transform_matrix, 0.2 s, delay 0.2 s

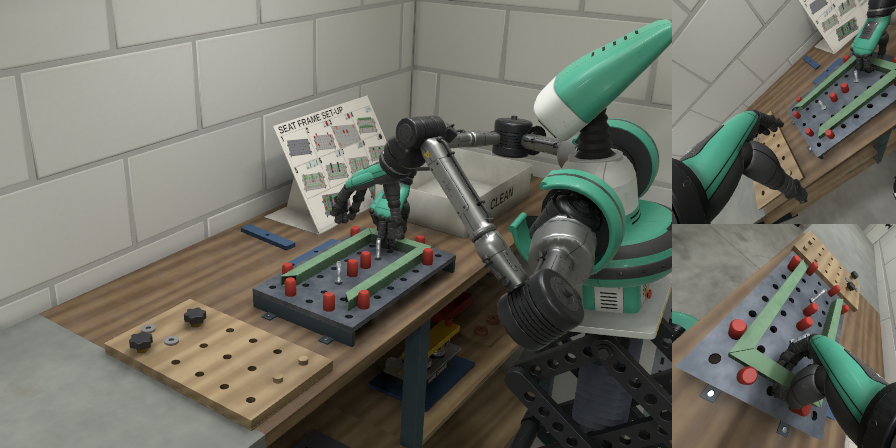R 477 15 65, -3 -19 -98, 13 97 -19, 23, tips 14 29 124, 23 67 125, 6 67 125, -10 42 56, -22 42 51. L 359 382 270, 0 0 -100, -97 24 0, 96, tips 15 12 123, 21 -106 124, 4 -106 125, -13 -107 122, -28 -104 102. Base. Camera -186 1499 804, 45 -80 -40, -87 -49 1
right matrix: -0.991 0.130 -0.034 0.477 0.134 0.973 -0.189 0.015 0.008 -0.192 -0.981 0.065; gripper: 0.023; thumb: 0.014 0.029 0.124; index: 0.023 0.067 0.125; middle: 0.006 0.067 0.125; ring: -0.010 0.042 0.056; little: -0.022 0.042 0.051
left matrix: -0.241 -0.971 0.003 0.359 -0.970 0.241 -0.004 0.382 0.004 -0.004 -1.000 0.270; gripper: 0.096; thumb: 0.015 0.012 0.123; index: 0.021 -0.106 0.124; middle: 0.004 -0.106 0.125; ring: -0.013 -0.107 0.122; little: -0.028 -0.104 0.102
base: 0.000 0.000 0.000

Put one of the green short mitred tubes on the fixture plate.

right matrix: -0.991 0.130 -0.035 0.477 0.134 0.973 -0.189 0.015 0.009 -0.192 -0.981 0.064; gripper: 0.039; thumb: 0.015 0.018 0.124; index: 0.023 0.076 0.125; middle: 0.006 0.076 0.125; ring: -0.010 0.040 0.059; little: -0.022 0.042 0.054
left matrix: -0.241 -0.971 0.003 0.359 -0.971 0.241 -0.004 0.382 0.004 -0.004 -1.000 0.270
